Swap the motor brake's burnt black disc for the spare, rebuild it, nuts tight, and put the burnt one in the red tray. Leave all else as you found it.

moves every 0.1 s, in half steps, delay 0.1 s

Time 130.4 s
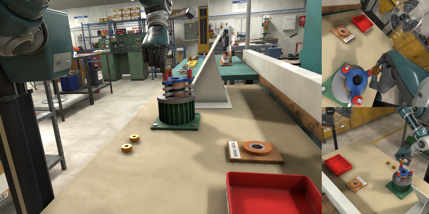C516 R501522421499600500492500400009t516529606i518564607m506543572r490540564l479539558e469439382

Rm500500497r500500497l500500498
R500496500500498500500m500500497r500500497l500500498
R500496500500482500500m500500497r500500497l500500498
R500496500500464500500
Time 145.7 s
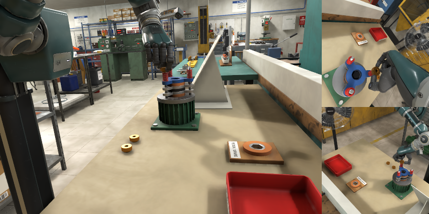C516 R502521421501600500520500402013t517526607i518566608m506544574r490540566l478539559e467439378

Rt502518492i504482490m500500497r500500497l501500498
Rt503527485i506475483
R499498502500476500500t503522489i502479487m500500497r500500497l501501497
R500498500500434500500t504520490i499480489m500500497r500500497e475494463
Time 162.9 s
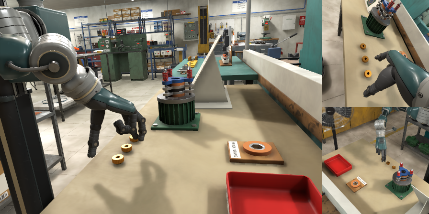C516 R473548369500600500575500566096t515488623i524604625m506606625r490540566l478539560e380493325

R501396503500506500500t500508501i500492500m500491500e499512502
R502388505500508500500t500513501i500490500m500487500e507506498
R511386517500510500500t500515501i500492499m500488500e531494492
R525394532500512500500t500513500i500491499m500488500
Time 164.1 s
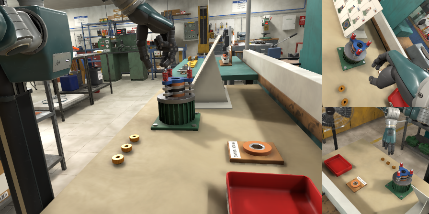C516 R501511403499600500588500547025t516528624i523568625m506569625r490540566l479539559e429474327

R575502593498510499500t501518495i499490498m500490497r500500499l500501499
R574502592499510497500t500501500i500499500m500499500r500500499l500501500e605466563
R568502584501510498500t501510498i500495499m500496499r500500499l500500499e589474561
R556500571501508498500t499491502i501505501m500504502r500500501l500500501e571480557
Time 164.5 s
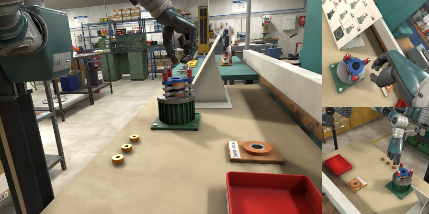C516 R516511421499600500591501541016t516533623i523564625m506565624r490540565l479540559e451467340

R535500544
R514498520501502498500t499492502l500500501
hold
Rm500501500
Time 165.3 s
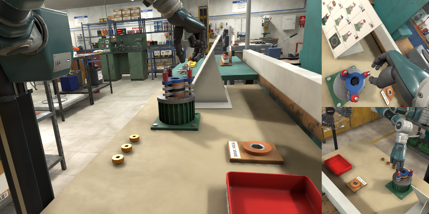C516 R521513427500600500592500539026t515526625i524567625m506568625r490540566l479539560e457466345

R497552501
R497540501t500504500i500498500m500497500
R497522501498502499500t500506500i500492500m500492500
R499506502498504499500t500506500i500490500
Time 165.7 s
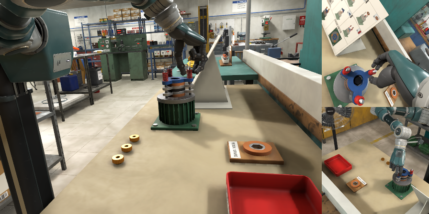C516 R521521427500600500592500538020t515529625i524564625m506564625r490540566l479539560e458470345

Rt500506500i500495500m500495500
R497498501500498500500t500505500i500496500m500496500
Rt501505498i499498499m500498499r500500499
Rt502509497i498494498m500497498r500500497l500500497
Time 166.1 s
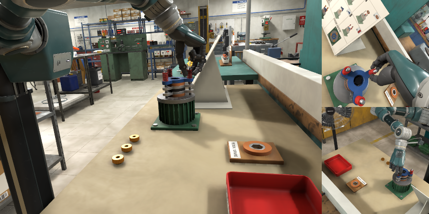C516 R521521427500600500592500538010t514533625i524560626m506558625r490540566l479539560e458470345

Rt502513495i498492497m500495497l501500497
Rm500496498r500500497
Rt502513496i499491497m500495498r500500497l501501498
Rr500500497l500500498
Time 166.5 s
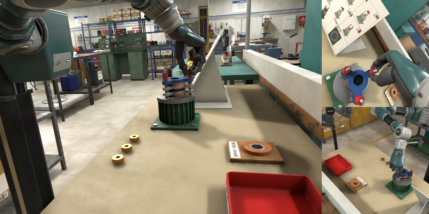C516 R521521427500600500592500538008t514535624i524560626m506557624r490540562l479540556e458470345

R499496504t502508498i499493498m500498500r500500497l500500498
R499478504r500500497l500500498
R499458504l500501498
R499444502m500498499r500501497l500501498e493474502
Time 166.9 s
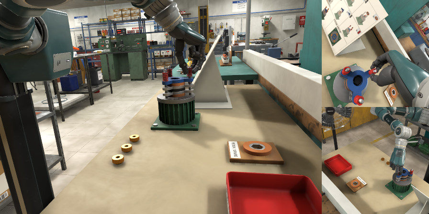C516 R521517427500600500592500538009t514534624i525559626m506557625r490540559l479540553e458469345

R496446499e490474499
R484454486
R469466468r499501499l500501499
R452482445
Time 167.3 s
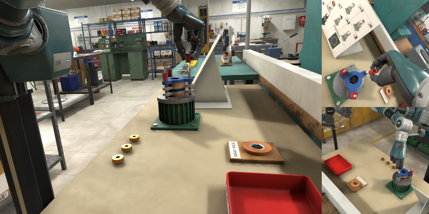C516 R518508423500600500592500538009t514534624i525559626m506557625r490541557l478541552e454465343

R439496427
R431504418i498493497r500502499l500500499
R431508418t503510497i498492497m500497499
R432518423t503512496i498491497
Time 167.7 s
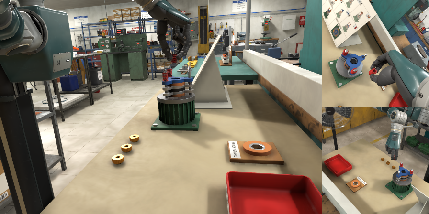C516 R505508407500600500592500538008t514534624i524559625m506557625r490543556l478542551e436471330

R436534429t503513496m499496498
R447560441t503511497m499497499
R458584456t503508498i498492497m500499499
R472600471
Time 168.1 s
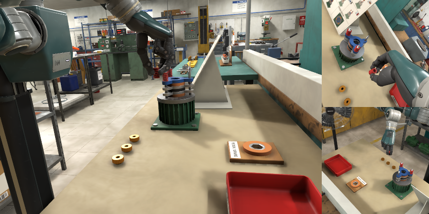C516 R495520394500600500592500538008t515535624i525559626m506556624r490543556l478542551e417481323

R481604483
R488606492
R492606497t502510497
R496598501t503512497i498491497m500498500
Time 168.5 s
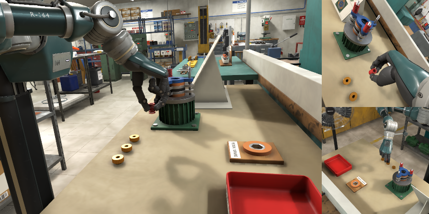C516 R493542391500600500592500538008t515534624i524559625m506556624r490543556l478542551e413486323

R497582501t503513496i498490497
R497550503m500497499
R497520501i497489496
R497504501
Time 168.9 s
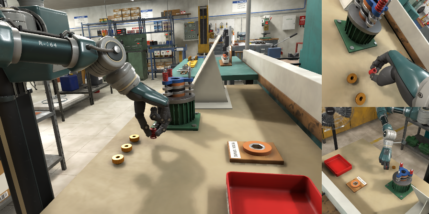C516 R492554391500600500592500538008t515535624i525560626m506556624r490543556l478542551e414488323

hold
Rt502508498i498491497m500499500
hold
R499500502
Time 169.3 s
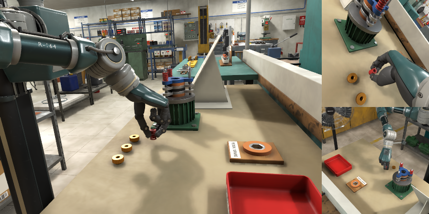C516 R492554391500600500592500538008t515534624i524559626m506556625r490543556l478542551e414488323

R499508502m500500499
R499518502
R499522502
R499518502t502507498i499494498
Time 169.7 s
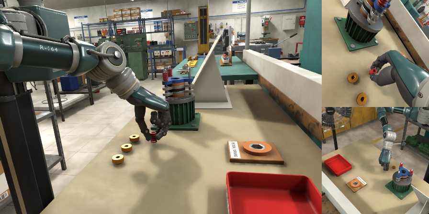C516 R493556391500600500592500538009t515534624i524559626m506557624r490543556l478542551e415488323

Rt501502499i500498499e504494499
R499502504500502500500t500499500i500501500m500501500
Rt500499500i500501500
Rt500498500i500502500m500502500
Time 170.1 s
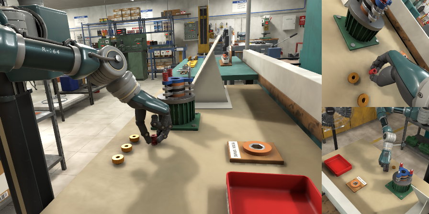C516 R493558391500600500593500537011t515532624i524561626m506558624r490543556l478542551e416488323

Rt500498500i500503500m500503500
Rt500495500i500506500m500506501r500499501l500499501
Rt500495500i500506500m500507501r500499502
Rm500506501r500498506l500499504
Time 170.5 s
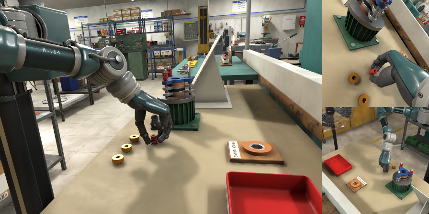C516 R493558391500600500593500537022t514528624i524566626m506564625r490542557l478541551e416488323

Ri500501500r500499504l501499503
R497492501t501499500r500499506l501499506
R499464502m500501500r500499505
R499432502l501500504
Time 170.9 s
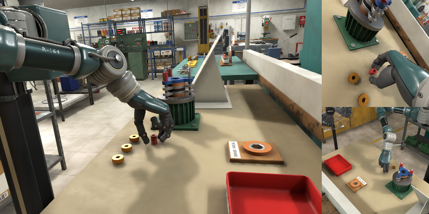C516 R493555391500600500593500537026t515526624i524567626m506567625r490541564l478539558e415487323

R499404502
R499392502r500500501l500500501
R500386506
R502388511
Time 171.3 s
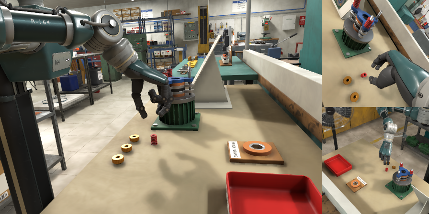C516 R493534391500600500593500537026t515526624i524567626m506567625r490540566l478539559e412484323

R510396531e533468508
R517408555500498500500
R523428580
R525450598
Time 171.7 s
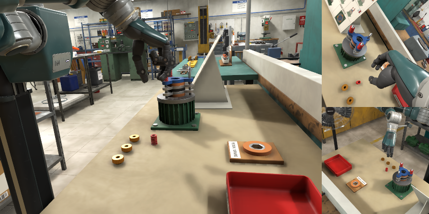C516 R495516401500600500592500538026t515526624i524567626m506567625r490540566l478539559e424476325

R528470606
R530482608e602452553
R529492610e601458563
R529496610e595466568
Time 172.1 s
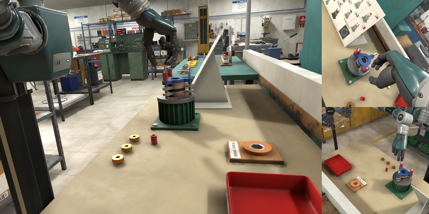C516 R502511422500600500592500538026t515526624i524567626m506567625r490540566l478539559e446466337

R526500600e583474570
R521500586e565478561
R513500553
R505500523
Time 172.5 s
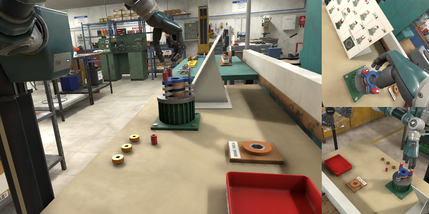C516 R506511440499600500592501538026t515526624i524567626m506567625r490540566l478539559e460461350

hold
R497498501
hold
R499500504
